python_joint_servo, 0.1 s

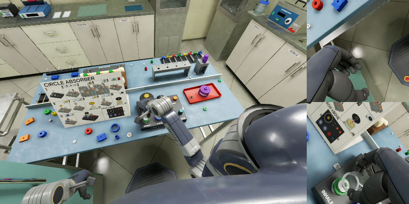R joints -30 0 12 112 0 -75 0, 421 -79 132, 0 0 -100, 95 32 0, 34, tips 15 23 124, 23 72 125, 6 71 125, -10 42 56, -22 41 51. L joints -26 -51 27 133 19 -76 7, 157 252 93, -47 0 -88, -88 0 47, 40, tips 15 -19 124, 21 -74 125, 4 -74 126, -12 -75 122, -27 -77 109. Torso joints 739. Base. Head -18 56. Camera 98 -22 738, 53 -17 -83, -31 -95 0
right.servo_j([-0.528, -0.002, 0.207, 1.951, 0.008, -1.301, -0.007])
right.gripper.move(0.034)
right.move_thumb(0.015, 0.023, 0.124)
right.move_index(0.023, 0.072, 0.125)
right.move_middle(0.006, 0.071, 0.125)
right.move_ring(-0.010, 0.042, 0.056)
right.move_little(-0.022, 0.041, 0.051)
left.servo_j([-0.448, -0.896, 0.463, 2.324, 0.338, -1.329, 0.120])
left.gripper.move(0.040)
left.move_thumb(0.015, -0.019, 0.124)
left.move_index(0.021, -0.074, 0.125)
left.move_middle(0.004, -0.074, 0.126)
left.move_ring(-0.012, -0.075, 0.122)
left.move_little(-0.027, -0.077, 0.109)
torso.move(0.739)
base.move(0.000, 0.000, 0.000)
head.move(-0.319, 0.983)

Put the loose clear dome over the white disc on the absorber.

right.servo_j([-0.534, -0.024, 0.198, 1.926, -0.007, -1.253, 0.020])
right.gripper.move(0.019)
right.move_thumb(0.016, 0.032, 0.123)
right.move_index(0.024, 0.068, 0.124)
right.move_middle(0.006, 0.067, 0.124)
right.move_ring(-0.011, 0.042, 0.056)
right.move_little(-0.021, 0.041, 0.052)
left.servo_j([-0.448, -0.897, 0.463, 2.324, 0.338, -1.328, 0.120])
left.move_thumb(0.015, -0.019, 0.125)
left.move_index(0.021, -0.074, 0.126)
